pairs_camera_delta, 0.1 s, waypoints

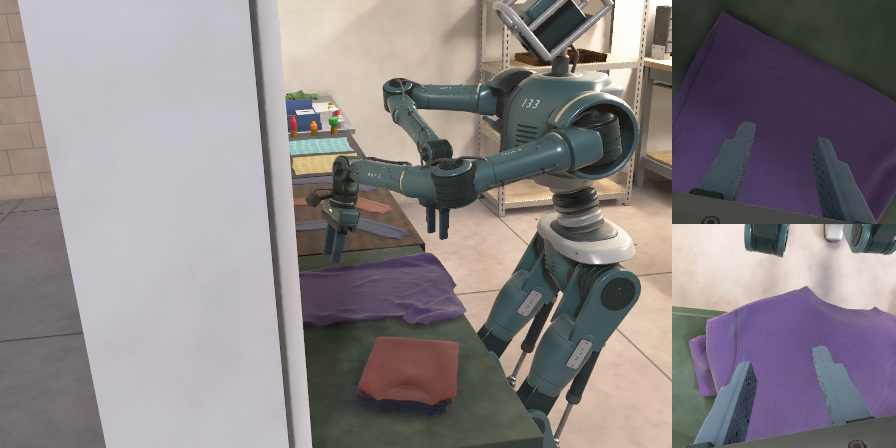R 261 19 1785, 5 94 35, 44 29 -85, 45. L -10 71 1655, -19 95 26, -36 -31 88, 45. Base. Camera 1555, -5 -94 -34

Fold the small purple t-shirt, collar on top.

R: position x=+0 y=+0 z=+1 rotation rx=+0.2 ry=+0.6 rz=+0.3 grip=-1 | L: position x=+0 y=+1 z=+0 rotation rx=-0.3 ry=+0.3 rz=-0.1 | base forward=+18 left=-11 turn_left=-2.8
